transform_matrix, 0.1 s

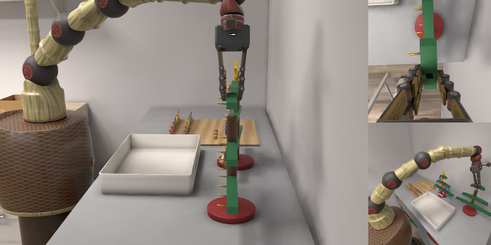R 672 -534 1194, -7 -33 -94, 98 -17 -1, 27. Base. Camera 472 -1615 1410, 6 96 -26, 100 -7 -3
matrix: 0.160 0.985 -0.067 0.672 0.930 -0.173 -0.325 -0.534 -0.332 -0.010 -0.943 1.194; gripper: 0.027
base: 0.000 0.000 0.000

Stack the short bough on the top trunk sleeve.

matrix: 0.159 0.985 -0.068 0.673 0.930 -0.173 -0.324 -0.534 -0.331 -0.012 -0.944 1.187; gripper: 0.020
